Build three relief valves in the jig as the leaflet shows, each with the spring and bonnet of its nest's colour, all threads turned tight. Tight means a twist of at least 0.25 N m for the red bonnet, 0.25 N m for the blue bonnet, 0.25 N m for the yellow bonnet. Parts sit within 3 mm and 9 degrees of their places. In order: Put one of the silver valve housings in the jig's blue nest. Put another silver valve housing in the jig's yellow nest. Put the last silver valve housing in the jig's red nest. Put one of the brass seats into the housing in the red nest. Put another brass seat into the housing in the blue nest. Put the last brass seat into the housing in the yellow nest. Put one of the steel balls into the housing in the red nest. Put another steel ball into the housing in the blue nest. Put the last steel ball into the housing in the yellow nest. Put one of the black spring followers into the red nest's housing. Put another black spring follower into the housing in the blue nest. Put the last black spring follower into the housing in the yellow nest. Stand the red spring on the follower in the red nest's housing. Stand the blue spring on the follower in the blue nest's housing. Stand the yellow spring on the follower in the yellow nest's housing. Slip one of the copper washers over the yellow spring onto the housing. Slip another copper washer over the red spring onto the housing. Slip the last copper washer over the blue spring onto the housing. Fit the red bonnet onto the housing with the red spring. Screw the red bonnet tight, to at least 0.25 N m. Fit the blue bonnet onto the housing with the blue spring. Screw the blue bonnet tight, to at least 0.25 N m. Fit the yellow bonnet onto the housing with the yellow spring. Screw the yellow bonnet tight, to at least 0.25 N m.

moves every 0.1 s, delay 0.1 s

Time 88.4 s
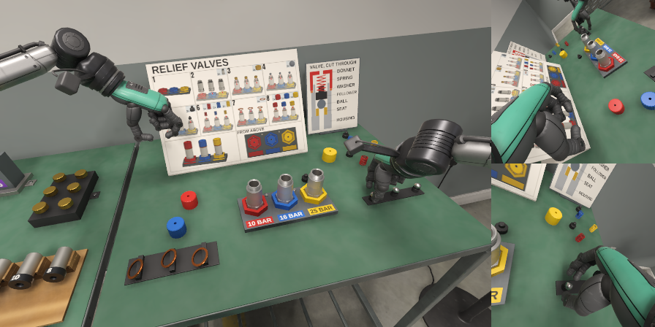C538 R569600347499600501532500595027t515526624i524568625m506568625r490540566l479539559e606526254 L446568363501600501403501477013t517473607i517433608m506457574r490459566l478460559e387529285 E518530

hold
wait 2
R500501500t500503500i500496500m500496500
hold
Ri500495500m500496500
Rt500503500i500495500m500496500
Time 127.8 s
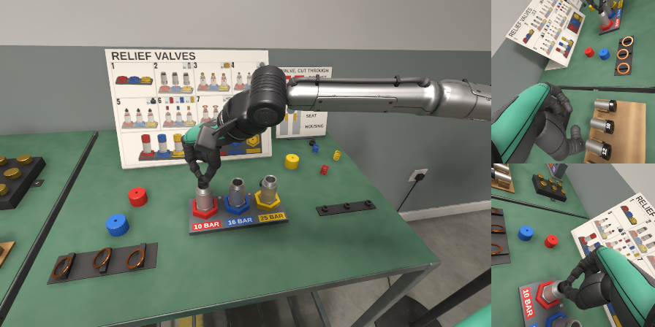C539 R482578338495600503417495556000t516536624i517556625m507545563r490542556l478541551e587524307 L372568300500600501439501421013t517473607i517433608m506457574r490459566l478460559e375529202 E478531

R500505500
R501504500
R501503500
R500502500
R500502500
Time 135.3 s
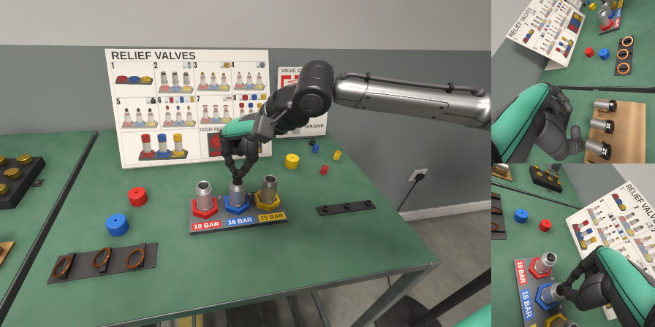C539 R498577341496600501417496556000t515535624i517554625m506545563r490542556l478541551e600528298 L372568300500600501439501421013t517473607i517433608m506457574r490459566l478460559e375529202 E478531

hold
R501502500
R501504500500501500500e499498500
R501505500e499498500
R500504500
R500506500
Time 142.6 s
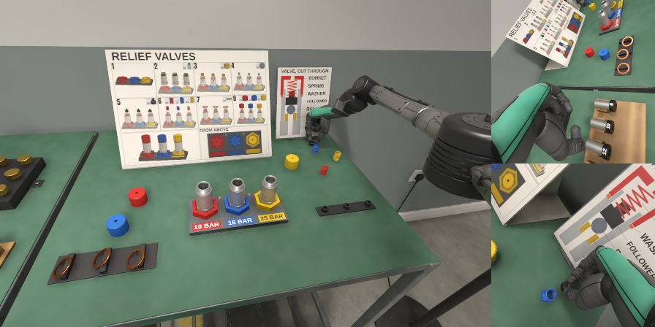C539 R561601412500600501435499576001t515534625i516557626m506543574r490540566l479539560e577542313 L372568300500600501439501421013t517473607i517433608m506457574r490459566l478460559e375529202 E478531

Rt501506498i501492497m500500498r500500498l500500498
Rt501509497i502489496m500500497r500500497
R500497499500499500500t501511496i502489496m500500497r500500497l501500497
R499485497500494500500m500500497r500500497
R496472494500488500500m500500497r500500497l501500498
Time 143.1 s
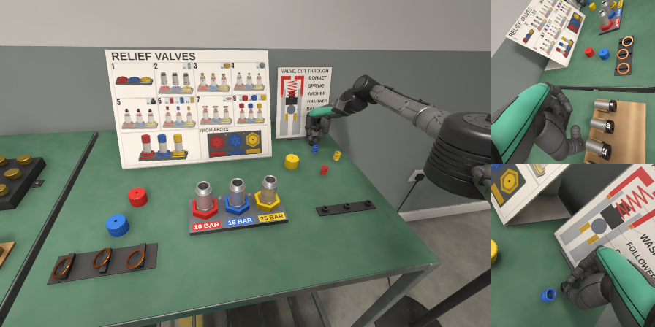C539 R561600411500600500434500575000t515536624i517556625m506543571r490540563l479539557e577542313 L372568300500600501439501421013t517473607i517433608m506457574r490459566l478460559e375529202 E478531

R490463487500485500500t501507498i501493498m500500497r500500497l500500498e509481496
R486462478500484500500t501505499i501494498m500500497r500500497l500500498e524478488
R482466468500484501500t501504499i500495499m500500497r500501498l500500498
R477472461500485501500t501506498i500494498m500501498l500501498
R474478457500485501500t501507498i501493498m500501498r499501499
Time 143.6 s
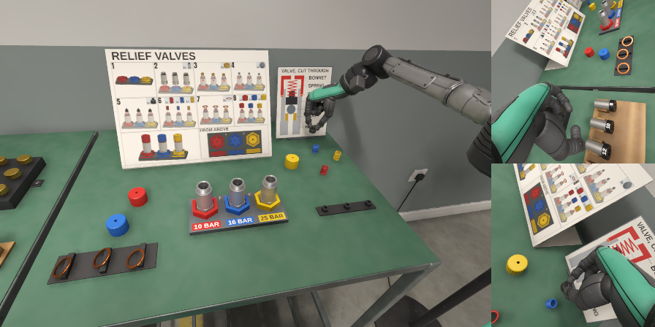C539 R553582400499600501416499554000t515535624i516556626m506544566r491540559l479540554e586533309 L372568300500600501439501421013t517473607i517433608m506457574r490459566l478460559e375529202 E478531

R473483455500485501500t501509498i501491497m500501498r499501498l500501499
R472488454499484501500t501510497l500501499
R471492454499484501500t502511497i502490496m500500498r500501498l500501499
R471495454499485501500l500501499e514498487
R471497454499485501500m500500499r500501499e511497489
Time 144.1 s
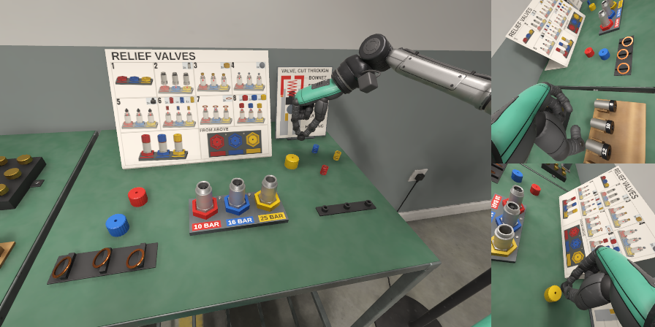C539 R538575376498600501404498527000t515535624i516555625m506545563r490542557l478541552e599532299 L372568300500600501439501421013t517473607i517433608m506457574r490459566l478460559e375529202 E478531

R471499453499484501500r500501499
R471502454499484501500
R473504458499485501500
R476504463499485501500
R480505469499485501500
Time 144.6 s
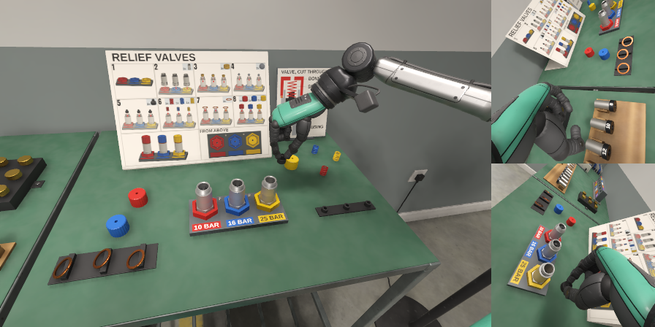C539 R522576353497600500400497499000t515536624i517555625m506545563r490543556l478542551e604532295 L372569300500600501439501421013t517473607i517433608m506457574r490459566l478460559e375529202 E478531

R485505477500486501500t501507498i500493498
R492503487500491501500t501506498i500495498
Rt501504499i500496499m500500502r500500501l501499501
R500500499499499500500r500499502
R500500500m500499503r500499502l501499502
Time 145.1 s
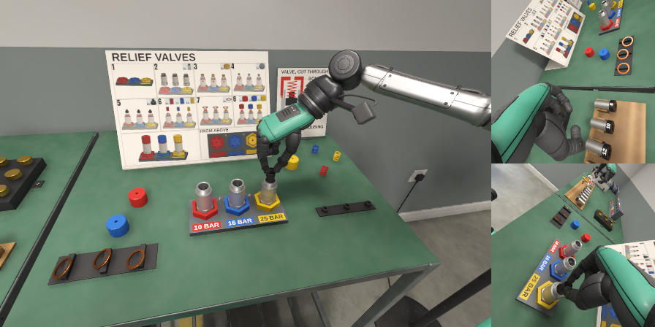C539 R517577344496600500402496482000t515535624i516556626m507545564r490543557l478541552e603533296 L372569300500600501439501421013t517473607i517433608m506457574r490459566l478460559e375529202 E478531

hold
hold
hold
R501502500
R501505500
R501505500
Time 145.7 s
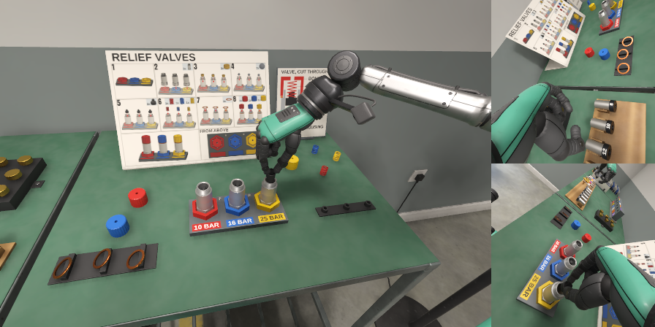C539 R517578344496600499402496482000t515535624i516556626m507544566r490542559l479541553e602533297 L372569300500600501439501421013t517473607i517433608m506457574r490459566l478460559e375529202 E478531

R500504500
R500505500
R500506500
R500504500
R500503500
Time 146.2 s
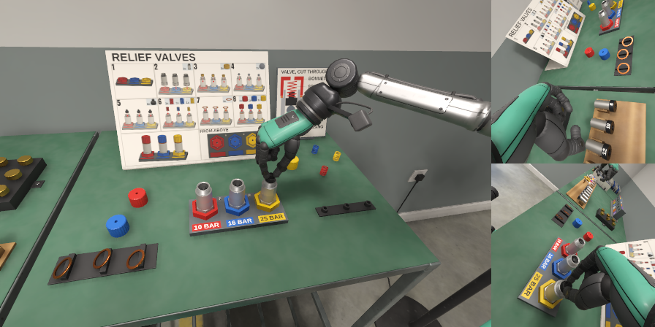C539 R517581345496600499402496482000t515535624i516556626m507544566r490542559l479541553e602534296 L372569300500600501439501421013t517473607i517433608m506457574r490459566l478460559e375529202 E478531

R500502500
R500502499
hold
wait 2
Rt500502499i500498499
Rt500501500i500499500
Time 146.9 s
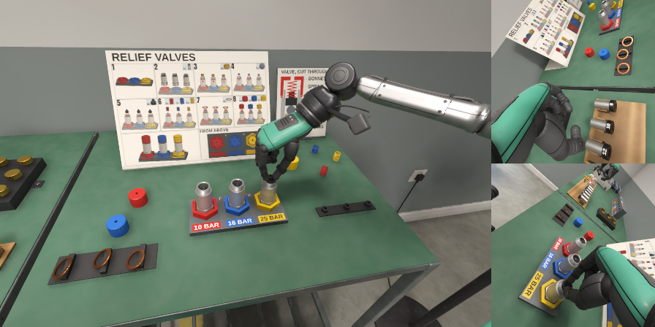C539 R517582344496600499402496482000t515535624i516556626m507544566r490542559l479541553e603534296 L372569300500600501439501421013t517473607i517433608m506457574r490459566l478460559e375529202 E478531

Rt500499500i500501500
Rt500498500i500502500
Rt500498500i500502500
Rt500497500i499503500
Rt500495500i499507500m500500502r500500502l500500502
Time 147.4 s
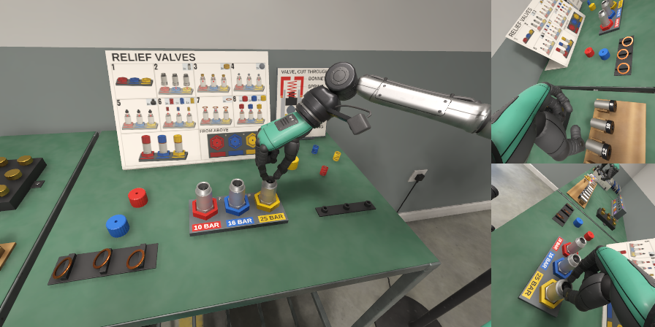C539 R517582344496600499402496482003t515532624i516558626m507544566r490542559l479541553e603534296 L372569300500600501439501421013t517473607i517433608m506457574r490459566l478460559e375529202 E478531

Rt500497500m500500505r500498503l500498503
Rm500500505r500497504l501498503
Rm500500505r500498503l501498503
Rm500500502r500500502l500500502
Rm500500502r500500502
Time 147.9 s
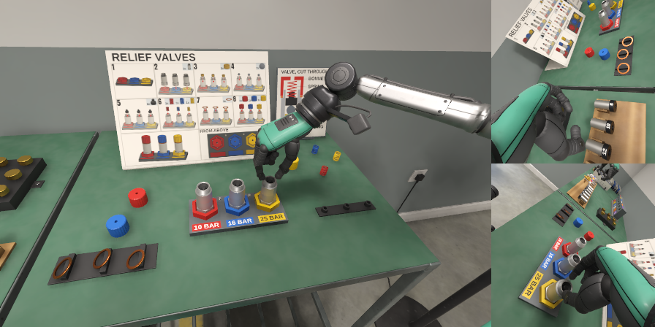C539 R517582344496600499402496482010t515529624i515565626m507544573r490539563l479538557e603534296 L372569300500600501439501421013t517473607i517433608m506457574r490459566l478460559e375529202 E478531

Rr500500502l500500501
Rr500500502l500500502
Rr500501501
R500498500r500501501
R500494500
R501493500
hold
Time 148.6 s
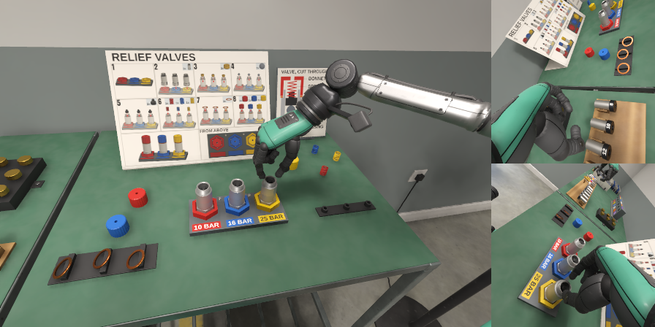C539 R517581344496600499402496482010t515529624i515565626m507544574r490540566l478539560e602534296 L372569300500600501439501421013t517473607i517433608m506457574r490459566l478460559e375529202 E478531

R500499500
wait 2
Rt500499500i500502500m499500501
Rt500490502i500512502m499501510
Rt500476502i502525502m498512533
Rt500466499i505533499m498541547
Rt500470497i505526497m500554538
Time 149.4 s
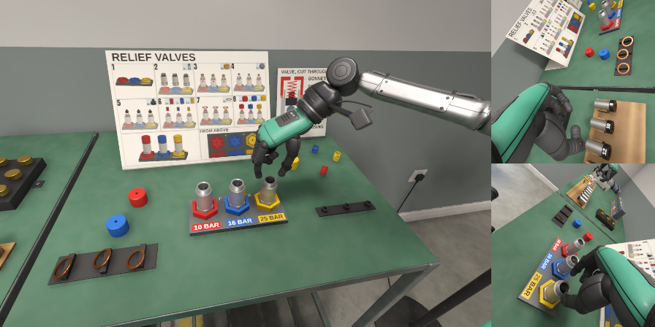C539 R517580344496600499402496482028t515518626i515579628m506545588r490540566l478539560e602534296 L372569300500600501439501421013t517473607i517433608m506457574r490459566l478460559e375529202 E478531

Ri507515497m502548516
Rt500492498m502526502
Rm501511499
hold
R506497504500502499500t500505501i500492501m500494500
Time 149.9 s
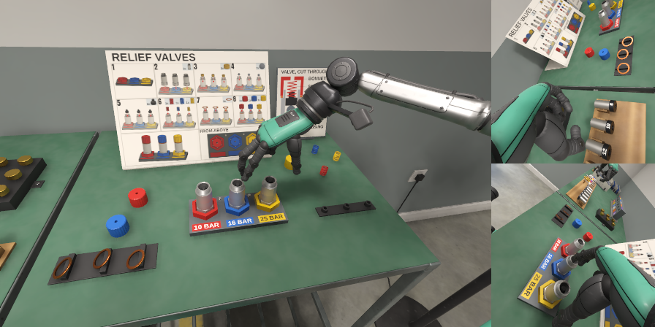C539 R517580344496600499402496482096t515488623i524605624m506605626r490540566l478539560e602534296 L372569300500600501439501421013t517473607i517433608m506457574r490459566l478460559e375529202 E478531

R515492510500504499500t500510501i500487501m500488500
R525493518500505499500t500512501i500487500m500489500e506496494
R534502525500506499500t500513500i500489500m500489500e506498493
R539511529500506499500t500512500i500488500m500488500
R542516530500505499500t500512500i500488500m500488500
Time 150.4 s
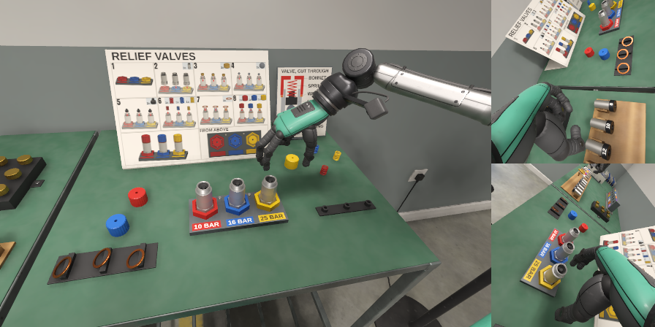C539 R527579352497600499401497489074t515502624i524589625m506593626r490540566l478539560e604533294 L372568300500600501439501421013t517473607i517433608m506457574r490459566l478460559e375529202 E478531

R542519530501505499500t500512500i500488500m500488500
R540520530501506499500t500511500i500489500m500488500
R538520528500506499500t500510500i500495500m500489500
R535519525500506499500t500504500i500496500m500494500
R530516522501506499500t500503500m500497500e495500505
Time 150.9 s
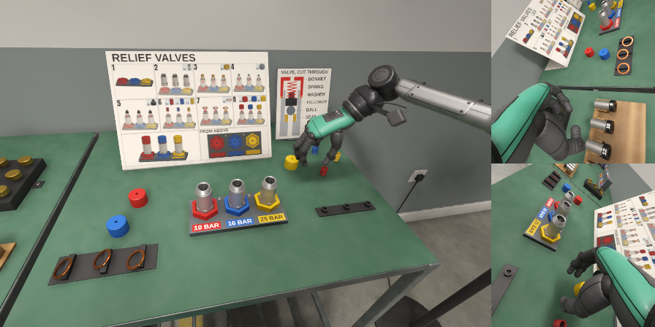C539 R550589368498600500400498500038t515519624i524572626m506573626r490540566l478539560e604536295 L372569300500600501439501421013t517473607i517433608m506457574r490459566l478460559e375530202 E478531

R524514517501506499500t500500499
R516508512501504499500t500505499i499496499m500496499r500500499l501501499
R507504505500502499500t500501500i500499500m500499500r499500500l501500500
Rt500504500i500498500m500498499r500500499l500500499
Rt500500501i500502500m500502500r500500501l500500501
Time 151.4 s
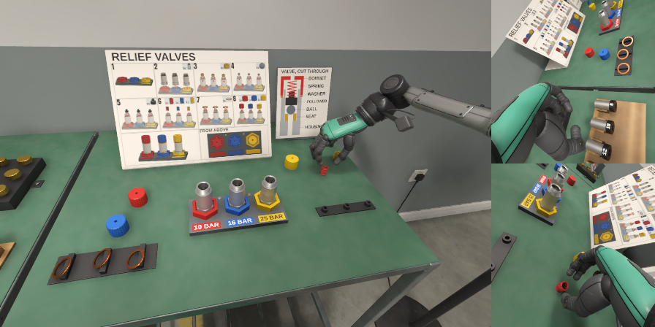C539 R561595376500600500400500508029t515524624i523568625m506568625r490540566l479539559e602536297 L372568300500600501439501421013t517473607i517433608m506457574r490459566l478460559e375529202 E478531

hold
R500501499t500499500
R500505499
R499509500l500500499
R499511500500499500500
R500510500
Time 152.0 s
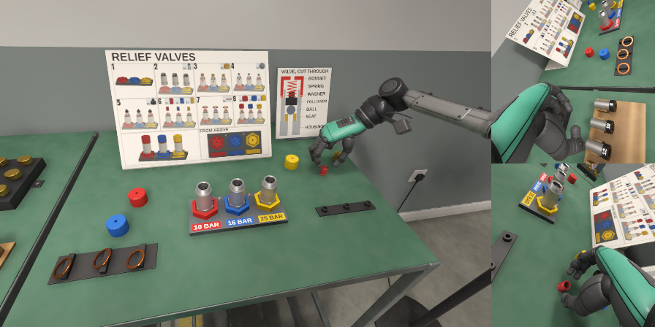C539 R561597376500600500400500509031t515524624i523570625m506570625r490540567l479539560e601537297 L372568300500600501439501421013t517473607i517433608m506457574r490459566l478460559e375529202 E478531

R500506500
R500503500
hold
hold
hold
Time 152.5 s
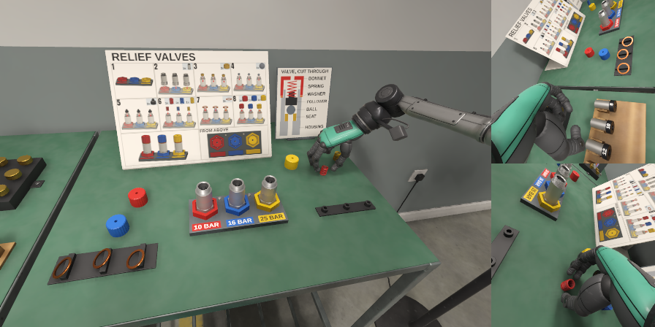C539 R561601376500600500400500508031t515524624i523570625m506570625r490540567l479539559e601538298 L372568300500600501439501421013t517473607i517433608m506457574r490459566l478460559e375529202 E478531

R500500499t500504500i500496500m500496500
R500501499
Rt500504500i500496500m500495500
Rt500504500i500496500m500495500
Ri500496500m500495500
Rt500504500i500496500m500495500
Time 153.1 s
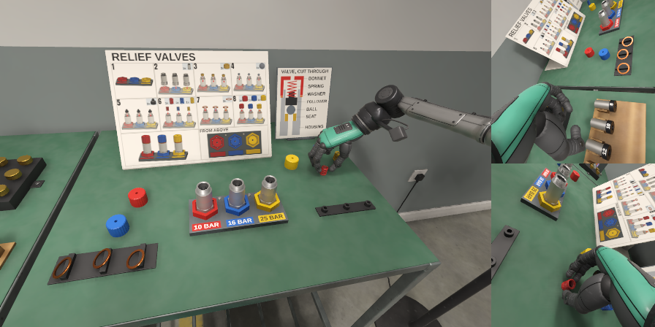C539 R561601376500600500400500508019t515529624i523564625m506563625r490540567l479539559e601538298 L372568300500600501439501421013t517473607i517433608m506457574r490459566l478460559e375529202 E478531

Rt500503500i500496500m500495500
Rt500504500i500496500m500495500
Rt500499500i500496500m501500500
Ri500495500m500501500
Rt500504499i500499500m500498499r500500499
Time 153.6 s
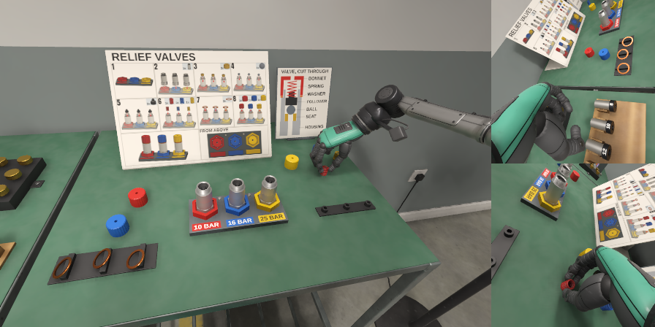C539 R561601376500600500400500508013t515531625i524559625m506559626r490540567l479539559e601538298 L372568300500600501439501421013t517473607i517433608m506457574r490459566l478460559e375529202 E478531

Rt501510498i500499499m500495498r500500498l500500499
Rt501509498i500500499r500500497l501500497
Ri499498499r500500497
R499498499t500508498i499497499m499495498r500500497l501501497
R490490495r500500497
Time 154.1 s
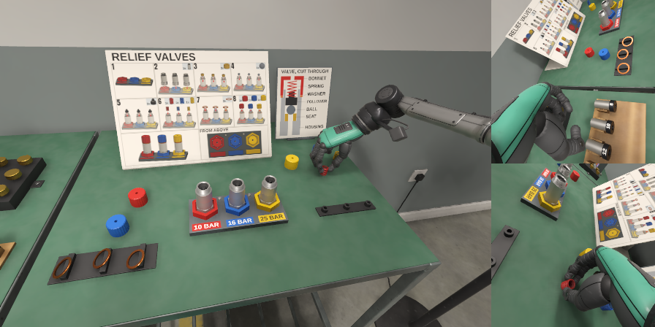C539 R561601376500600500400500508010t516533624i524559625m507559625r490540563l479539557e601538298 L372568300500600501439501421013t517473607i517433608m506457574r490459566l478460559e375529202 E478531

R480481491r500500497l500500498
R470477485i499496499r500500497l500500498
R462477481l500500498
R457478479t500508497m500495498r500501497l500501498
R455479478t500509497l500501498
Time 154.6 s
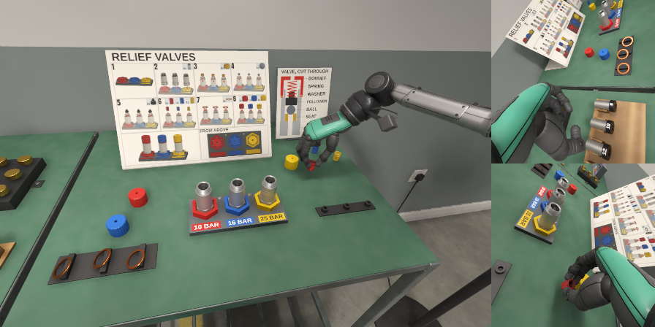C539 R546591369500600500400500508010t516533624i523559625m506558625r490540559l479540553e604536295 L372568300500600501439501421013t517473607i517433608m506457574r490459566l478460559e375529202 E478531

R454481478e498492502
R454482477r499501499l500501499e495491505
R453483477t499509498e492493508
R453485477m500494498r500501499e490493509
R453486476r500502499
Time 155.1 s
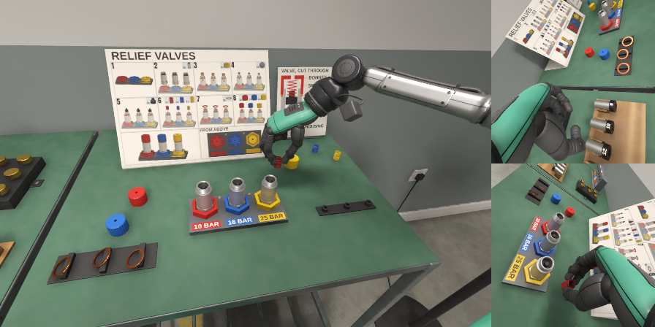C539 R520581356500600500400500508010t515534624i523559625m506559625r490541557l478542551e602532297 L372568300500600501439501421013t517473607i517433608m506457574r490459566l478460559e375529202 E478531

R453485477
R453488477t500510496i499496498
R453489477m500494497
R456493478t500510497e478489514
R461497481
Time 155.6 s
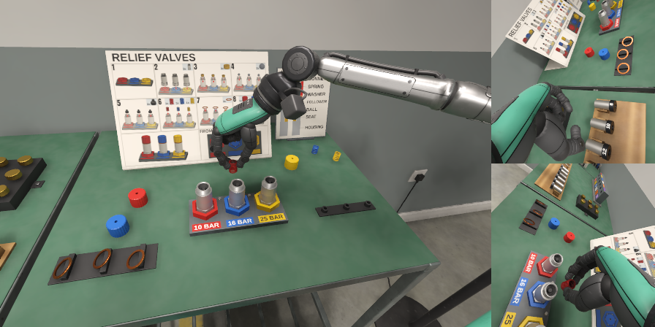C539 R494575344500600500400500508010t515534624i523558625m506558625r490543556l478542551e593529304 L372569300500600501439501421013t517473607i517433608m506457574r490459566l478460559e375529202 E478531

R470504485
R479509489
R489507494
hold
R500500500
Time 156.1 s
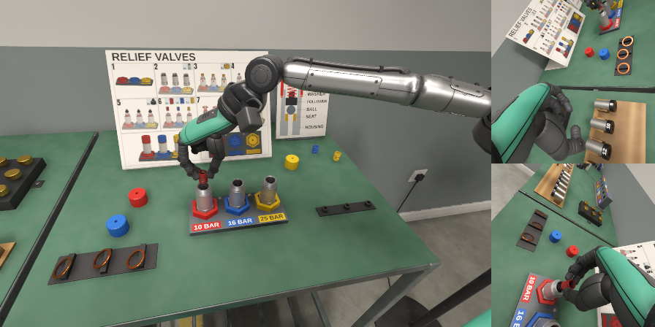C539 R482577338500600500400500508010t515533624i523558625m506558625r490543556l478542551e584526309 L372569300500600501439501421013t517473607i517433608m506457574r490459566l478460559e375529202 E478531

hold
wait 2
R501502499
R501504499
R500505499
R500504499
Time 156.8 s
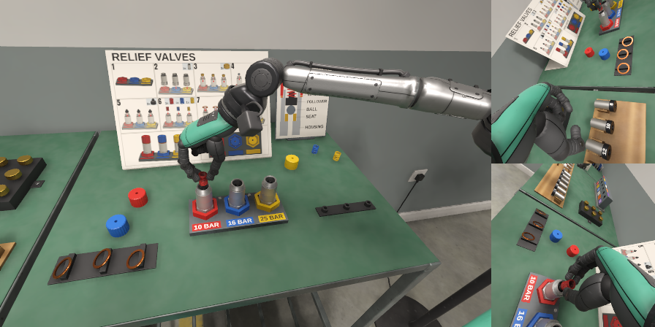C539 R482578338500600500400500508010t515533624i523558625m506558625r490543556l478542551e584527309 L372569300500600501439501421013t517473607i517433608m506457574r490459566l478460559e375529202 E478531

R500504499
R500505500
R500506500
R500506500
R500504500
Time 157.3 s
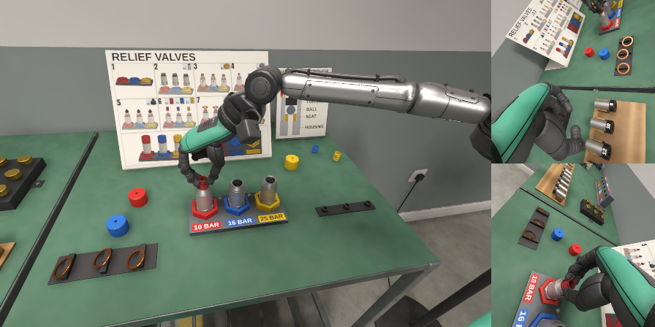C539 R482581338500600500400500508010t515533624i523558625m506558625r490543556l478542551e584528309 L372569300500600501439501421013t517473607i517433608m506457574r490459566l478460559e375529202 E478531

R500503500
hold
hold
hold
R501499500t500505499i500498500m500497499
R501498500t499500500i500499500m500499500
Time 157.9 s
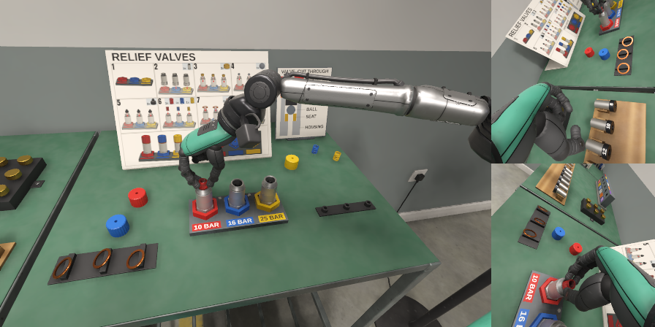C539 R482582338500600500400500508010t515533624i523558625m506558625r490543556l478542551e584529309 L372569300500600501439501421013t517473607i517433608m506457574r490459566l478460559e375529202 E478531

Rt500499500i500501500m500501500
Rt500499500i500502500m500502500
Rt500499500i500503500m500502500
Rt500498500i500503500m500503500
Rt500495500i500506500m500507500r500498503l500498502
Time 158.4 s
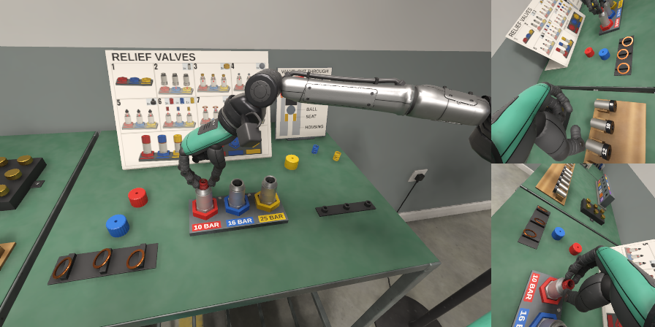C539 R482582338500600500400500508015t515531625i523561625m506561626r490543556l478542551e584528309 L372569300500600501439501421013t517473607i517433608m506457574r490459566l478460559e375529202 E478531

Rr500497504l501498503
Rr500500505l501498505
Rr500499504l500500504
R500498500500501500500t500498500i500502501m500501500r500500502l500500502
R503487502500505500500t500497500i500503501m500502500r500500502l500500502
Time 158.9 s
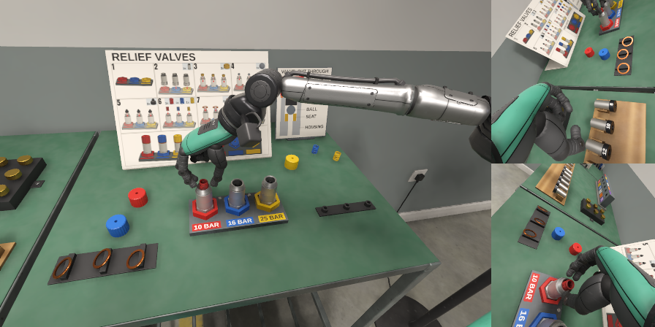C539 R482582338500600500400500508026t515526624i523566625m507567626r490541562l478540556e584528309 L372569300500600501439501421013t517473607i517433608m506457574r490459566l478460559e375529202 E478531

R508475506500508500500t500498500i500503500r500500502e509489494
R519473514500509500500r500499503l500500502e513489491
R529479522500509500500r500500502
R535487529500509500500r500500502l501500501
R539496532500509500500
